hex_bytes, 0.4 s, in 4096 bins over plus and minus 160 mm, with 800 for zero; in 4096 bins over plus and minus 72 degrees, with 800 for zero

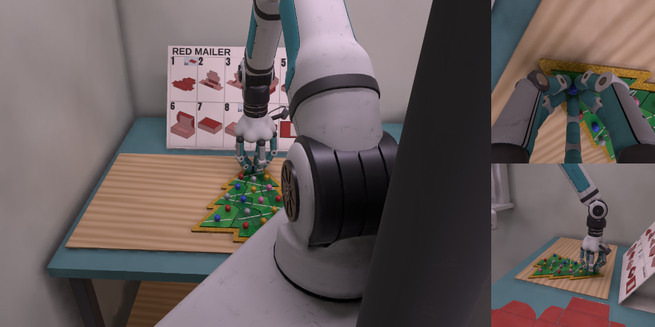R 24 591 905, 0 100 0, -30 0 -95, 20, tips 0 -18 147, 16 -6 147, 10 14 147, -11 15 147, -18 -6 147. Base. Camera 1412, 0 55 84, 100 0 0

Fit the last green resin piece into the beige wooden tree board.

82B84F540800800800C9E8007A67FA85A7E37F883C84D7F97C88437F77AC7E57F9800800800
